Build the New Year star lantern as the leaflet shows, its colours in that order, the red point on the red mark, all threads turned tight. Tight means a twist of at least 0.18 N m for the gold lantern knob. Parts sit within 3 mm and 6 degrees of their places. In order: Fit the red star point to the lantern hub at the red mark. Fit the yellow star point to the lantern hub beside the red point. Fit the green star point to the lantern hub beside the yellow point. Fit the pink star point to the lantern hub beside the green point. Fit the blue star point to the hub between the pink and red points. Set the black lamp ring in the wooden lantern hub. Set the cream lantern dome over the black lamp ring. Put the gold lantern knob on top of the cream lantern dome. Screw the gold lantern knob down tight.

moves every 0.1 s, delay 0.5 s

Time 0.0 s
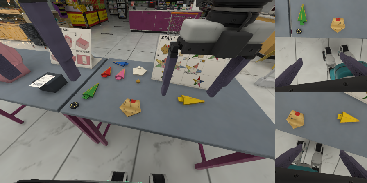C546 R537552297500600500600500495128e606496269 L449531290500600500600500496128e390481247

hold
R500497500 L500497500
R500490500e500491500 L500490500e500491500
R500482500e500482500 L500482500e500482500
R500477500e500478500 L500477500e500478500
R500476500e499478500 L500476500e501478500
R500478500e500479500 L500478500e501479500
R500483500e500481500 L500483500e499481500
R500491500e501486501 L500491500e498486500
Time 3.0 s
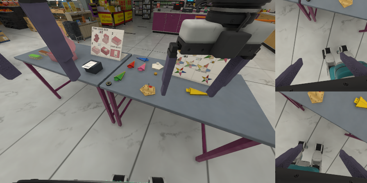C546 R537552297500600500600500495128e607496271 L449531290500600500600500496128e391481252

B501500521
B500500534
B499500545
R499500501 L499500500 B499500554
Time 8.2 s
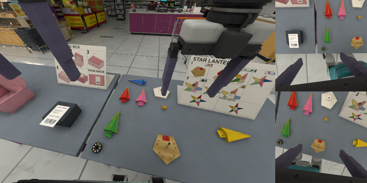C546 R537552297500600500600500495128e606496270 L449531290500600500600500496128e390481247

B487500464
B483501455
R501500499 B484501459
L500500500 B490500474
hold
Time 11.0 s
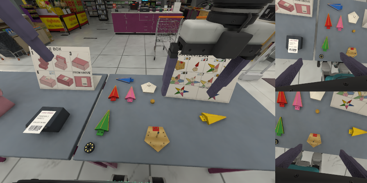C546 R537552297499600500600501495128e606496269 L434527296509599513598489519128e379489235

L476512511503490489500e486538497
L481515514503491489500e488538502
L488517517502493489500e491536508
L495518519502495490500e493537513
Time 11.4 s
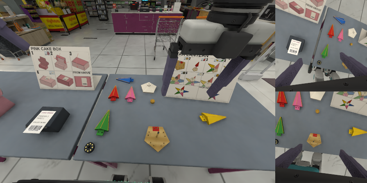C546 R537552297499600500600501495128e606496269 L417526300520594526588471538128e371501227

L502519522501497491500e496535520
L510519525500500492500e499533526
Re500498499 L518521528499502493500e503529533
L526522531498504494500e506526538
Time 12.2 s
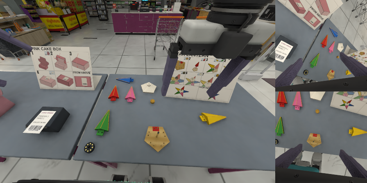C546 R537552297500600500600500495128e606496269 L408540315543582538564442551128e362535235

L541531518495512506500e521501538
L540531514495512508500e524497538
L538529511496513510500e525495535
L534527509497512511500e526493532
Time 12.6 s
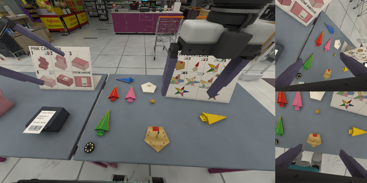C546 R537552297500600500600500495128e606496269 L422550328552581529566441547128e367544254

L530524508498511512500e526492528
L526521507499510512500e525488525
L522518505500510512500e523486521
L518515505500509512500e523489518
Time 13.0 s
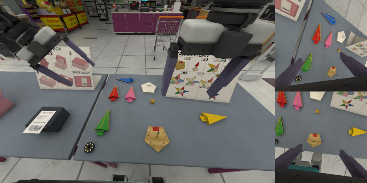C546 R537552297500600500600500495128e606496269 L440564337548587512579452538128e377545273

L514512505501507512500e522489516
Re501498500 L510511505501506511500e519488513
L508509504501506510500e516489509
L506506504502505509500e515490508
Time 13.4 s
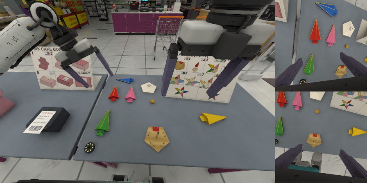C546 R537552297500600500600500495128e606496269 L454575340532595500592469524128e389541286

L504504504502504507500e512492506
L502503503501503505500e510494505
L501502502501502504500
L501501501
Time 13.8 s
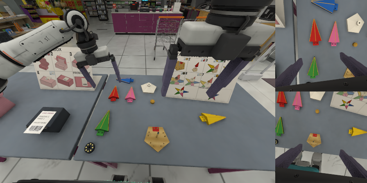C546 R537553297500600500600500495128e606496269 L460582343514599498598487513128e399536293

hold
L500500500500500500500
hold
hold
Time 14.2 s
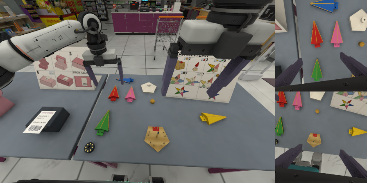C546 R537552297500600500600500495128e606496269 L462583344502600499600498506128e405532296

R508507502500505500500 L498508506500500500493
R518514505500511499492 L496517512500500500480
R530523508500518500500 L495526519
R539530510500523500487 L494532524500500500475
R545535511500527500500 L494535525
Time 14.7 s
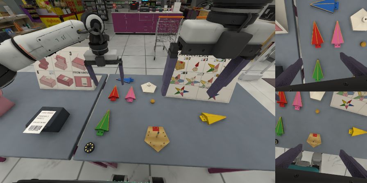C546 R537552297500600500600500495128e606496269 L462584344500600500600500505128e406531297

R547537512500529500494 L493533525501500501495
R548537512500529500500 L495525519
R548537512500529499494e521522478 L497516512501500500500
R548537512501529499500e517520479 L498508506
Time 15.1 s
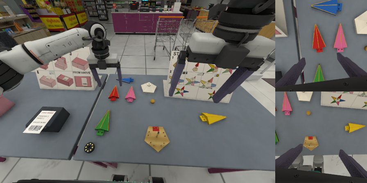C546 R547560300500600500597500474115e612500267 L461592351500600499600500505098e408534298

R548536513501529499494e515521481
R548537513500529499500e512519484
R547537512500528500495
R544534512501527500500
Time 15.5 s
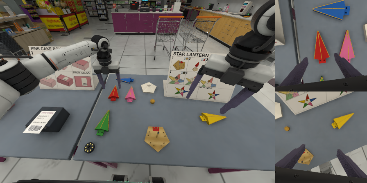C546 R568576305499600499576500435103e624512258 L458605360500600499600500505090e413540300

R540530511501524499500
R529522508501518499500
R518514505501511499500
R509507503500505499500
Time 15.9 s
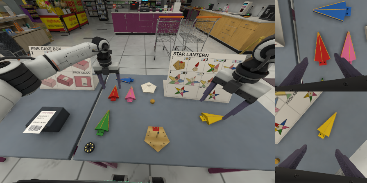C546 R589593310500600499540499409092e631521250 L458606361500600500600500505090e414541300

R503502501500502500497
hold
hold
R499499501
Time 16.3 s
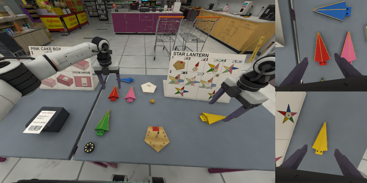C546 R605605314500600500509500400092e633527246 L458606361500600500600500505090e414541300

hold
hold
hold
R499512499 L500512500
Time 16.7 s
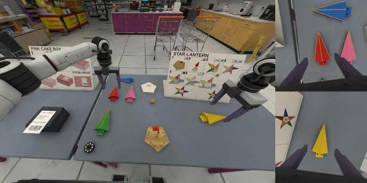C546 R606606315500600500506500400092e633528246 L458606361500600500600500505090e414541300

R499524499 L501524500
R499531499 L501531500
R499532500e498504507 L501531500
R500528499 L500527500
R500520500 L500520500
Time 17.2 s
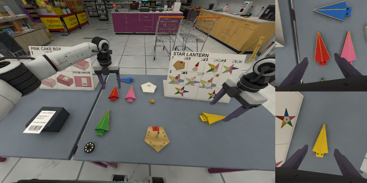C546 R606606315500600500506500400089e633528246 L458606361500600500600500505090e414541300

R500511500 L500511499
L500503500
hold
R500499500500500500468 L499500500500500500467
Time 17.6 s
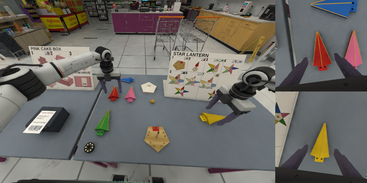C546 R606619314500600499506499400089e633530248 L458619361500600500600500505090e415547300

hold
L500500500
hold
hold
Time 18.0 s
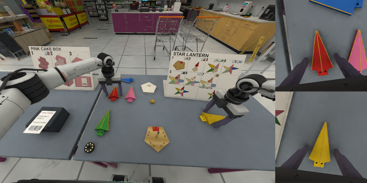C546 R606624314500600500506500400089e633531249 L458624361500600500600500505090e415549300

hold
hold
hold
R500499500 L500498500
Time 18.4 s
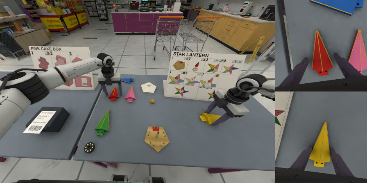C546 R606624314500600500506500400062e633531249 L458624361500600500600500505082e415549300

R500491500 L500490500
R500480500 L500480500
R500470500 L500470500
R500466500 L500466500
R500471499 L500471500
R500480499 L501480500
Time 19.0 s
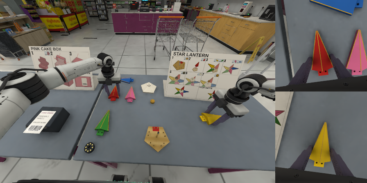C546 R606624314500600500506500400062e633531249 L458624361500600500600500505062e415549300

R500490500 L500490500
hold
L500500500
hold
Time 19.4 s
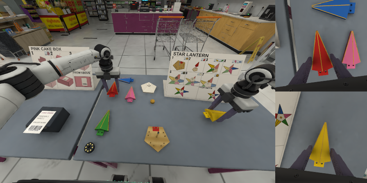C546 R606612315500600500506500400062e633529246 L458612361500600500600500505062e414544300

L502500499
L509500493
L519499485500501500500
L530498477500502500500
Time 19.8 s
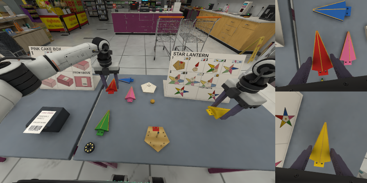C546 R606607314500600500506500400062e634528246 L458607361500600500600500505062e414541300

L539498471
L544498468500501499500
L545498466499502499500
L545498466499502500500
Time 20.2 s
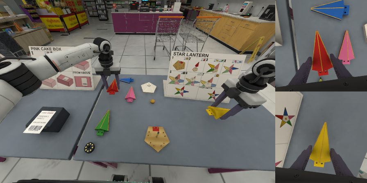C546 R606607314500600500506500400062e634528246 L461607359500600500600500505062e414541300

L545498467
L545497467500502500500
L544497466
L544498466499502499500
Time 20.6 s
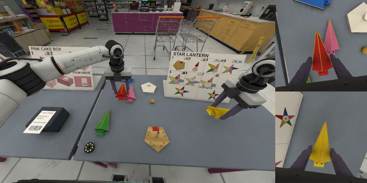C546 R606607314500600500506500400062e633528246 L478606346500600501600500502062e417541301

L545499466499502499500
L544501467
L541507470500501500500
L530520478
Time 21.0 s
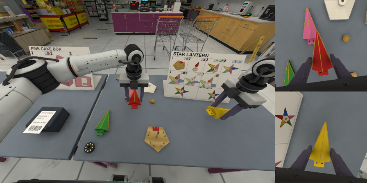C546 R606607314500600500506500400062e633528246 L498605331499600501600501500062e427542304

L518531487500501499500
L508531494
L502524498
L500513500
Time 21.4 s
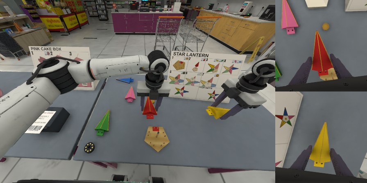C546 R606607314500600500506500400062e633528246 L516604317499600500600501498062e442542305

hold
hold
hold
L500501499
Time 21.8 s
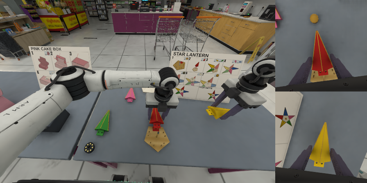C546 R606607314500600500506500400062e634528246 L525617310500600500600500497062e450547303

L500503499500501500500
L500504499
L500504500500501500500
L500505500
L500505500
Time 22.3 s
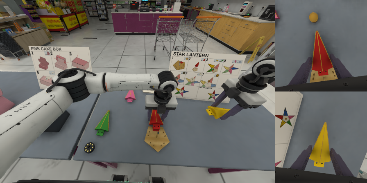C546 R606607314500600500506500400062e634528246 L525619311500600500600500496062e450549303

L500505500
L500505500
L500505500
L500505500
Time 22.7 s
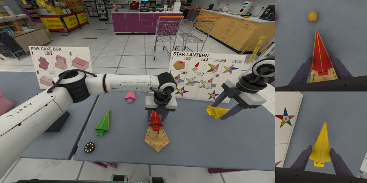C546 R606607314500600500506500400062e634528246 L525621310500600500600500495062e450550303

hold
L500501500
hold
hold
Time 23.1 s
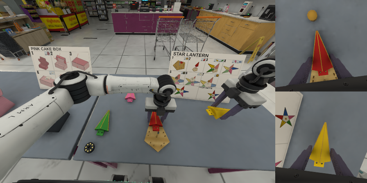C546 R606607314500600500506500400062e634528246 L525623310500600500600500495062e450551303

L500500500500500500512
hold
hold
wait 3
R497496500500498500500 L500493500
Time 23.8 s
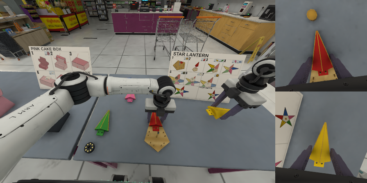C546 R606607314500600500506500400062e634528246 L525624310500600500600500495062e450552303

R491489499501494500500 L500482500
R480488497501485500500 L497468500
R467494494500475500500 L491455499
R456499492499466500500 L478459498500500500504
R449501491499461500500e491491520 L459475497500501500500
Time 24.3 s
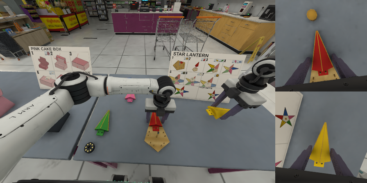C546 R606607314500600500506500400062e634528246 L525624310500600500600500495074e450552303

R446500490500459500500e487490525 L446490497500502500507
R445499490500458500500e485490527 L441499496
R445500490499458501500e481491531 L441503495499501501500
R446500490499459501500e477492533 L441503495
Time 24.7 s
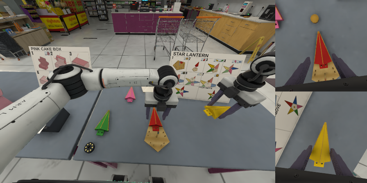C546 R597603313500600501529501404062e633527247 L523611310500600500600500495074e448545304

R446500490500459501500e474493533 L441503495499502501505
R445500490500458501500e469493534 L440504495
R445500491500458500500e465494535 L441504495499501501503
R446500491500459500500e461496534 L443503496499501501500
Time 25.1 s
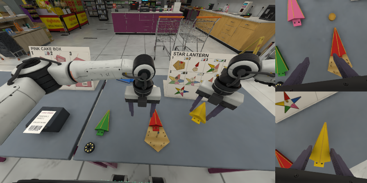C546 R574603309501600500580500439062e627523258 L502604309501600501600499493081e426542303

R446500490499459501500e459498531 L452503496499501501500
R446500490499458501500e456500528 L466502497499501501500
R446501491500458501500e454501525 L480501499
R447502491500459501500
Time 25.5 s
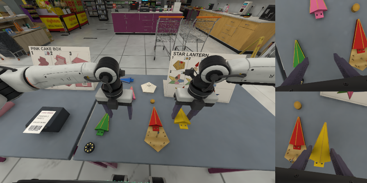C546 R549603304500600500600500500062e615519274 L476605307501600501600499491086e401542294

R455511492500466501500 L498500500
R469527495500476501500
R483535497500487501500 L500500500
R494532499501495501500
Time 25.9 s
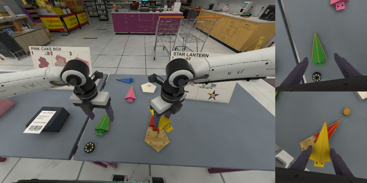C546 R525603300501600499580500560062e596518288 L455606305501600500599499489089e384542281

R499521500
R501509500
hold
hold
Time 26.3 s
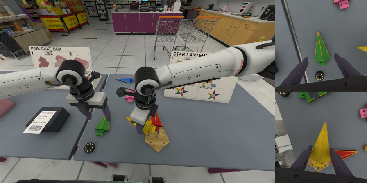C546 R506609297501600499539500592062e577523296 L453606305500600500599500489089e383542279

hold
hold
R500502501
R500504501500501500500
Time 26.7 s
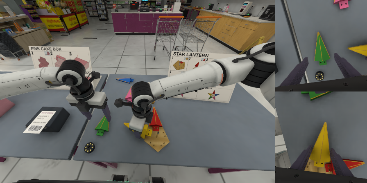C546 R504619296500600500535500594062e575528298 L453606305500600500599500489089e383542279

R500505501
R501505501
R501505500
R500505500
R500505500
R500504500
